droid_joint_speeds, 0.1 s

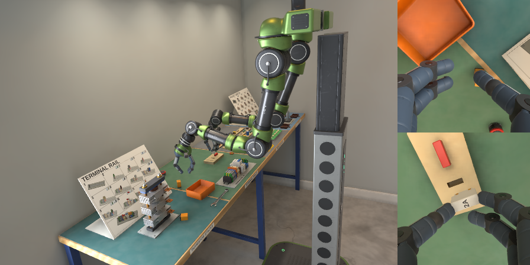R joints -14 13 85 -21 -64 -146, 601 -128 89, 0 0 -100, -96 28 0, 19, tips 0 -18 145, 12 24 147, -12 12 144. L joints -1 6 100 -26 -75 -139, 556 260 123, 0 0 -100, 77 64 0, 23, tips 0 20 145, 12 -20 147, -12 -20 147. Torso joints 737. Base. Camera -267 1414 779, 50 -81 -31, -86 -50 -10

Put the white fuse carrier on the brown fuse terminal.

[-0.45, -0.25, 0.66, -0.14, -0.63, 0.24, 1.00, 0.000, 0.056, -0.051, 0.000, -0.050, -0.040, 0.000, -0.050, -0.033, 0.00, 0.00, -0.01, 0.00, 0.00, 0.00, 0.82, 0.000, 0.000, 0.000, 0.000, 0.000, 0.000, 0.000, 0.000, 0.000, 0.000, 0.000, 0.000, 0.00]
